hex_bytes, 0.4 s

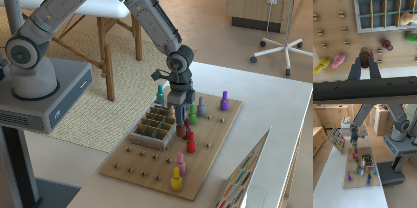R 57 896 1231, 1 100 0, 40 0 91, 17. Base. Camera 1043, -1 56 83, 100 3 0

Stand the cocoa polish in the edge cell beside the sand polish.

B2AB4B81C800800800FFF800800800
